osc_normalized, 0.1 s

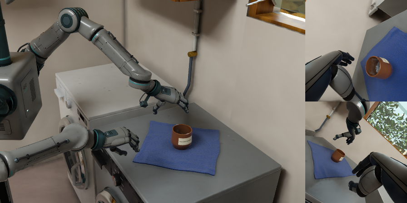R 499 -160 996, 42 25 -87, 76 42 49, 21, tips 15 29 122, 21 65 123, 4 65 123, -12 65 120, -28 67 108. L 661 77 1012, 12 39 -91, -99 4 -11, 93, tips 14 17 118, 21 -111 115, 4 -112 119, -13 -112 115, -28 -106 95. Camera 553 -1116 1693, 2 88 -47, 100 -1 3

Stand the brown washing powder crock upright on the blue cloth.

[0.000, 0.000, 0.000, 0.000, 0.000, 0.000, 0.56, 0.000, 0.000, 0.000, 0.000, 0.000, 0.000, 0.000, 0.000, 0.000, 0.000, 0.000, 0.000, 0.000, 0.000, 0.000, -0.117, 0.028, 0.069, -0.049, -0.066, -0.016, -1.00, 0.009, 0.002, 0.000, 0.000, 0.000, 0.000, 0.000, 0.000, 0.000, 0.000, 0.000, 0.000, 0.000, 0.000, 0.000]
